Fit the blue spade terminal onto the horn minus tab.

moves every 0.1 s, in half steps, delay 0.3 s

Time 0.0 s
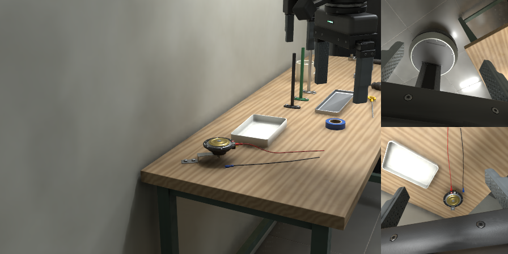C521 R570563578500600500526500403110e619478612 L558556446500600500474500597110e615466414

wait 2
R498502501500496500500
R496506500499492503500
R492510502498488504500
R490512503497482506500
R489516504496476509500
R484520505497472511500
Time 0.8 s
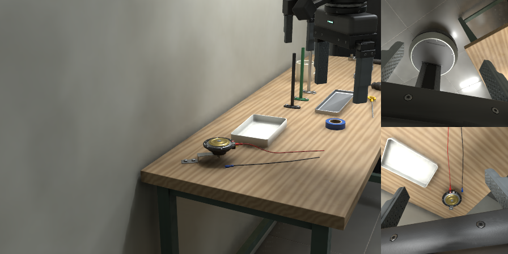C521 R569565578498600499533499405110e619479613 L558556446500600500474500597110e615466415

R481524504497468511500
R479528503498464513500
R474532504497458515500e506532518
R474534504500454519500
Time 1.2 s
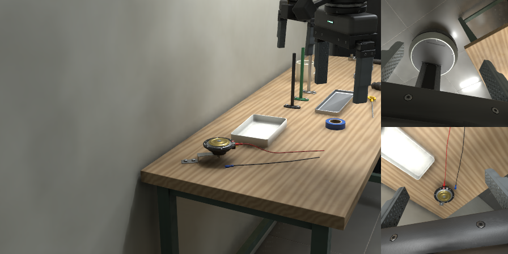C521 R565570579491599495552501415110e620485616 L558556447500600500474500597110e615466415

R470536501501452521500
R469538499503450521500
R469540499507448524500
R467542496508446525500
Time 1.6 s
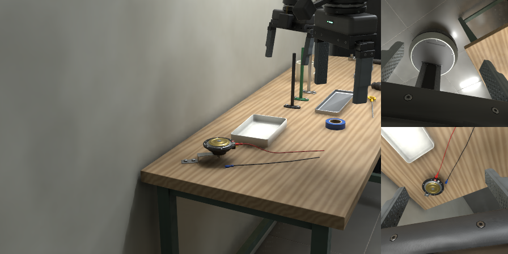C521 R560576580482598491574507434110e621493621 L558556446500600500474500597110e615466415

R466544494509444527500
R468544493515444529500
R466544490518444531500
R467546487520444530500e500568512
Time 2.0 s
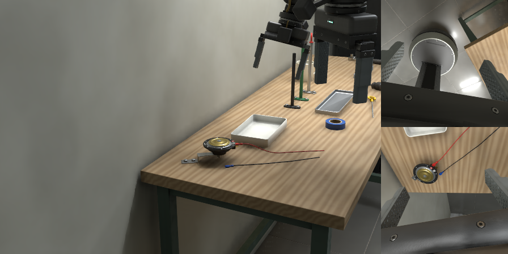C521 R552586579468594485592528473110e622505625 L558556446500600500474500597110e615466415

R468546484523444531500e498572508
R468546482527444530500e497576506
R470546481529448529500
R472544477531450528500
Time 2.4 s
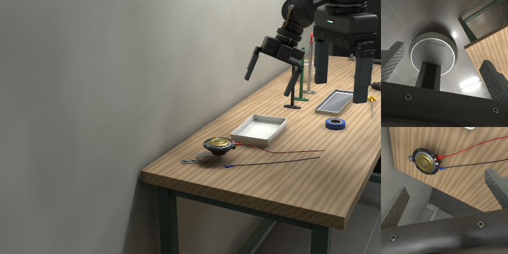C521 R546595577456588483588546511110e622519627 L558556446500600500474500597110e615466414

R475544473534450526500
R477540472536452525500e492572491
R478540471538456524500e491566489
R482538469538458522500e491562489
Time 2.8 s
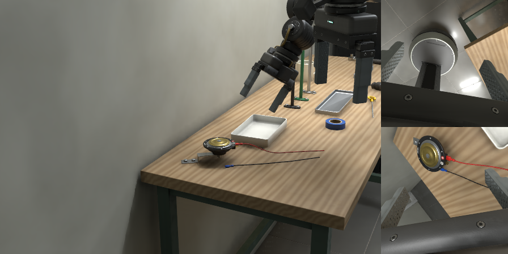C521 R540605571444581484562554557110e621534627 L558556446500600500474500597110e615466414

R485534467537460520500e491558484
R487532466538462517500e491558484
R488530468538466517500e489552481
R491530468536468514500
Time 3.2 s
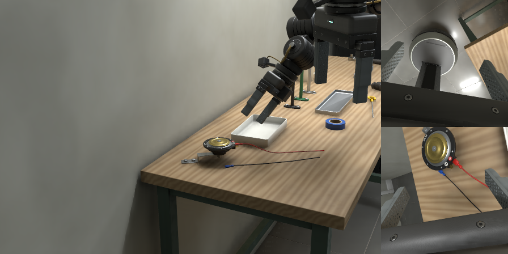C521 R536612566437577487536544582110e619547624 L558556447500600500474500597110e615466415

R492526467535470512500
R495524468534472510500
R497520472530474508500
R498518473529478506500
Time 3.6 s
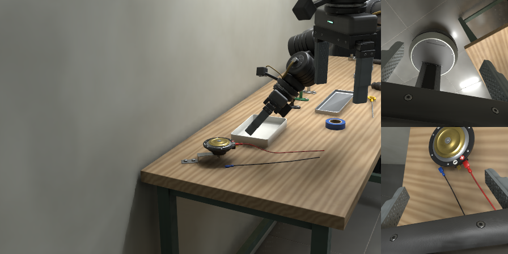C521 R534619559432573491511523597110e616558620 L558556447500600500474500597110e615466415

R499516475526480505500
R500514477522482506500
R500510481518486503500
R501508486515488503500
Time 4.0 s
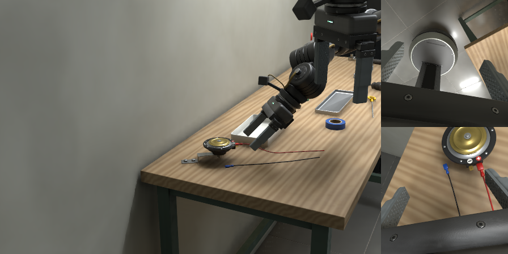C521 R534623553430571494494501600110e614566616 L558556446500600500474500597110e615466415

R499506487513490502500
R499504491507494500500
R500500496503498501500
R502500499
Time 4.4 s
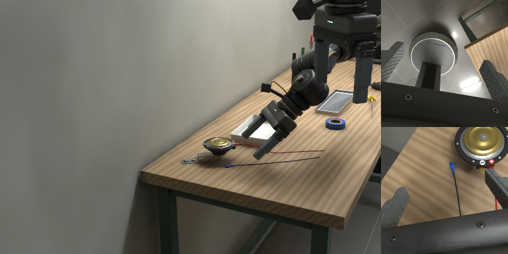C521 R533625550429570496484489598110e614570613 L558556447500600500474500597110e615466415

hold
hold
R499502498500500500460
R497504499500500500460
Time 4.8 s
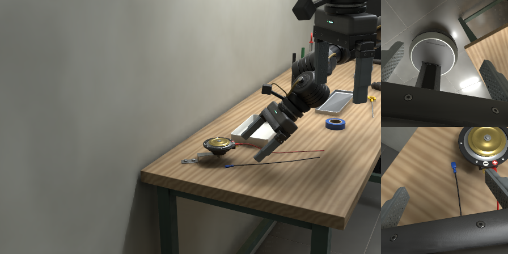C521 R534625549429570496483488598110e613570613 L558556447500600500474500597110e615466415

R494506501500500500460
R492510502500500500460
R490514503499500498460
R487518505497500499460
R482520508498500501460
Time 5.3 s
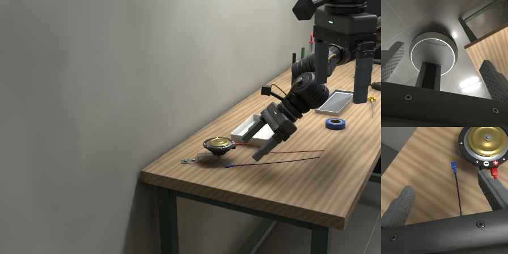C521 R533626550429570497483488598077e614571612 L558556446500600500474500597110e615466415

R480524509498500501500
R477524511
R474524511497500499500
R473522509
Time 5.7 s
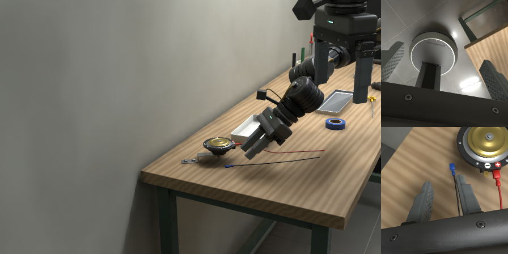C521 R529630551429570496483489598020e614573612 L558556446500600500474500597110e615466415

R476522507497500499500
R481518504
R488512503
R491508501
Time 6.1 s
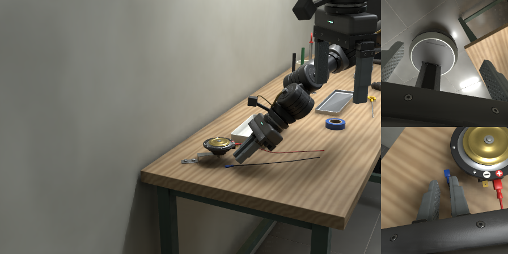C521 R523636553429571494483491598016e613575610 L558556446500600500474500597110e615466415

R496504500
R497502499
hold
R500500500
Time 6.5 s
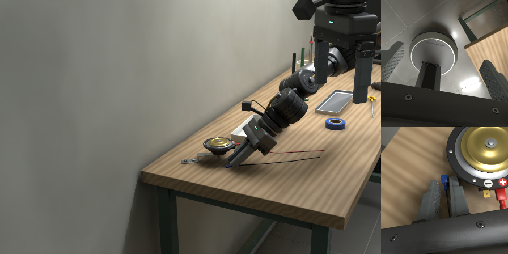C521 R521638554429571494483491598016e612577608 L558556446500600500474500597110e615466415

R500500500500500500485
hold
hold
hold
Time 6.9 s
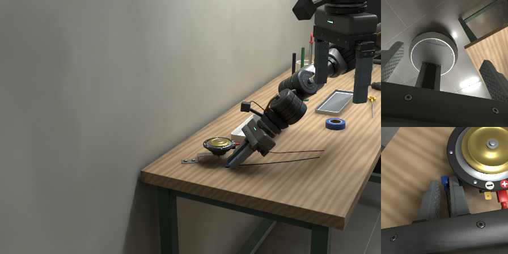C521 R521638554429571494483491598012e612577608 L558556446500600500474500597110e615466415

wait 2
R505494501
R513488502
R523478503
R532470507500502500500
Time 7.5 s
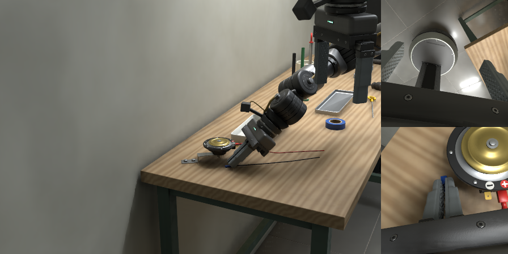C521 R521638554429571494483491598005e612577608 L558556446500600500474500597110e615466415

R537466515500506500500
R538466522500506500500
R533470529500506500500
R526476536500506500500
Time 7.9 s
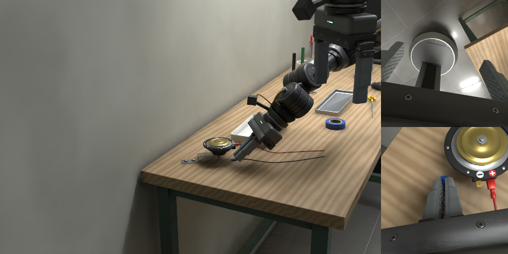C521 R528631556429570496486491599005e615571613 L558556446500600500474500597110e615466415

R514486536502506499500
R504492530
R498496520500502500500
R496498514
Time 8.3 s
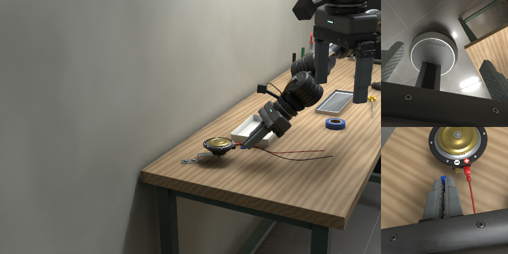C521 R533627562429570499489491599005e618563619 L558556447500600500474500597110e615466415

hold
R499500503
hold
hold
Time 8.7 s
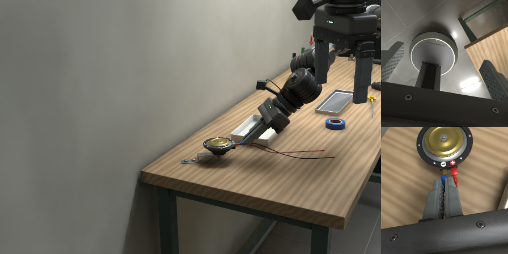C521 R532627565429571499490491599005e618561620 L558556447500600500474500597110e615466415

hold
R500500500
R500502500
R500506500503500501500
R500508500
R498508501
hold
R499504498
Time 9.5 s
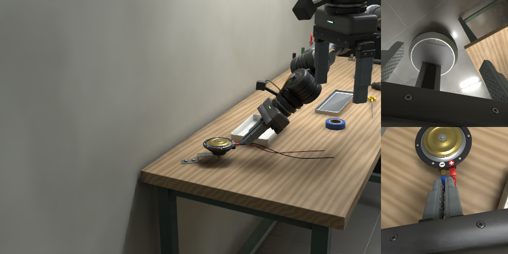C521 R532628566429570500490490599005e619562620 L558556447500600500474500597110e615466415

R499502498
R497500499
R496498500
R496498500
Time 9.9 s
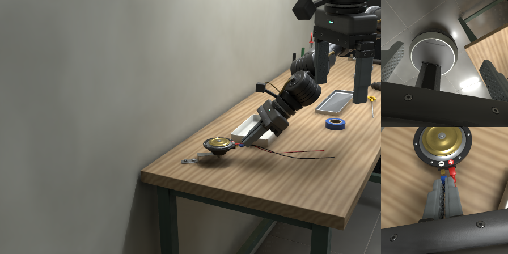C521 R532629566429570500490490599005e619563619 L558556447500600500474500597110e615466415

R496498500
R495498499
R493498500501502502500
R493498500
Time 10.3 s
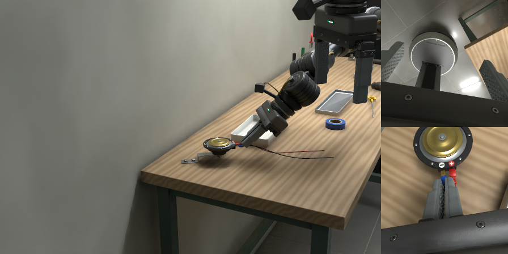C521 R531629566429570500490490599005e618563619 L558556447500600500474500597110e615466415

R490496499
R488496500499500503500
hold
hold
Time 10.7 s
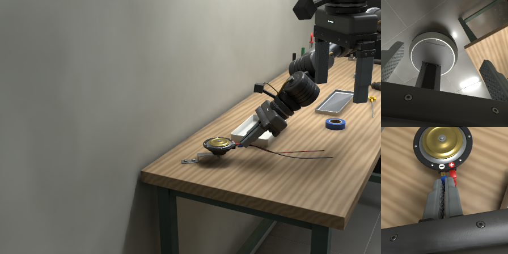C521 R531629566429570501491490599005e618564618 L558556447500600500474500597110e615466415

R493496500501500502500
R496498500
R497500499
R502500499498500501510 L500500500
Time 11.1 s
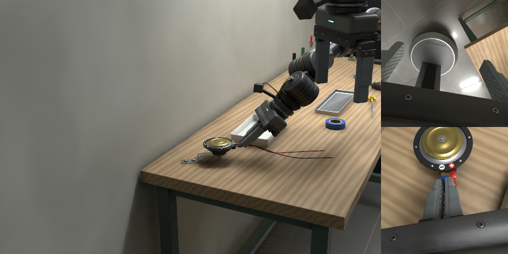C521 R530629566429571501491490599005e618564618 L559556447500600500474500597110e615466415

R501500497500500500504
R501500497
R504502502
R508506502
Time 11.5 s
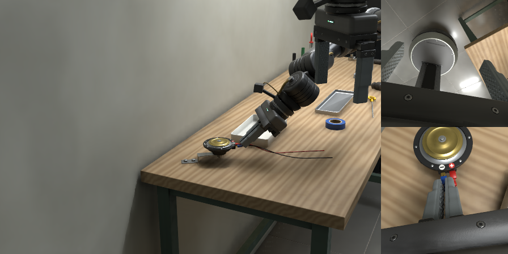C521 R531629565429570500491490599012e618564618 L558556446500600500474500596110e615466414

R513510502
R514510504
R515512503
R515512503
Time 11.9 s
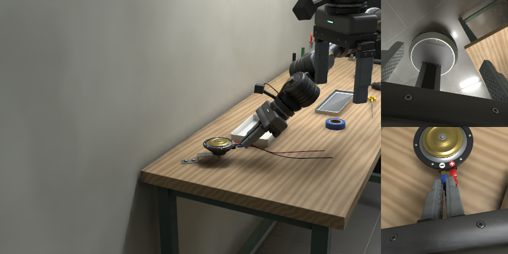C521 R531630566429570501491489599007e619564619 L558556447500600500474500597110e615466415

R510508501
hold
R500500500
R500500500500502500493
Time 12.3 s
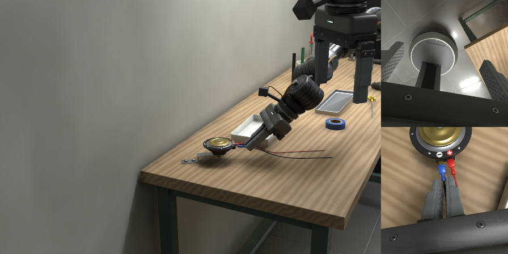C521 R535632566429570501491489599007e620563620 L558556447500600500474500597110e615466415

hold
hold
hold
hold
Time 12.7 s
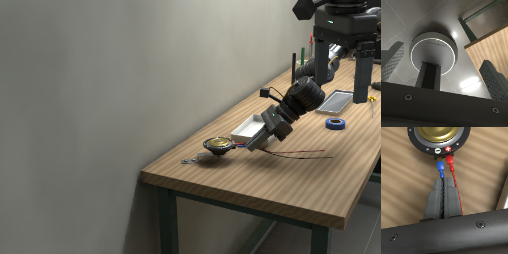C521 R535632566429570501492489599001e620564620 L558556446500600500474500597110e615466415

R497500499
R495500499
R491498501498500501500
R487496501
R481496500499500503500
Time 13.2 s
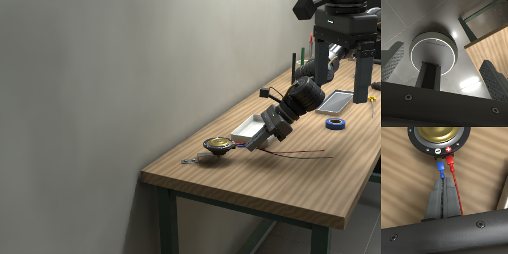C521 R535633566429570502491489599001e620564619 L558556447500600500474500597110e615466415

R477496497
R474494499499500505500
R471492498
R467492499499502505500
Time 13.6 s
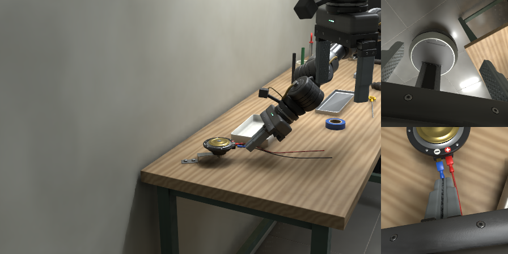C521 R534633567429571501491490599001e620564619 L559556447500600500474500597110e615466415

R464490498
R463490496498502508500
hold
hold
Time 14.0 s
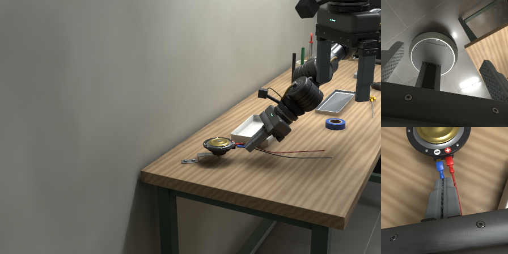C521 R534633567430571501491490599001e620565619 L559556447500600500474500597110e615466414

hold
R463486496
hold
R463484496
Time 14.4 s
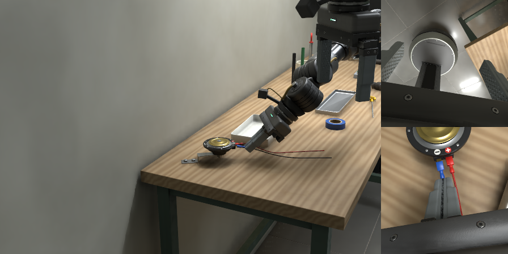C521 R534633567429571501491489599001e620565618 L559556447500600500474500596110e615466414

R464484498
hold
hold
hold
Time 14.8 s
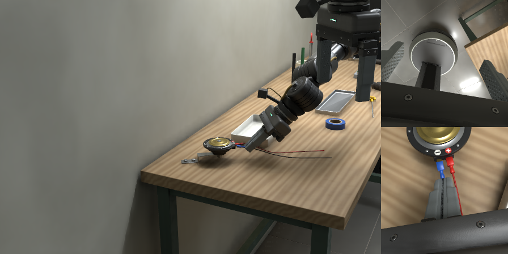C521 R533632566429570501491490599001e619565619 L559556447500600500474500596110e615466414

R471496498
hold
R476496498
R480496498
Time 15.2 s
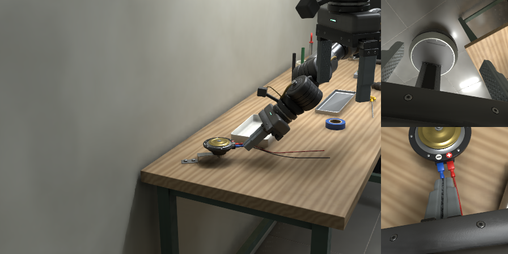C521 R533632566428570501491490599001e619565619 L559556447500600500474500597110e615466414

R487498498498500501500
R493498500499500498500
R497498499
R501500497501500502500
R504500500
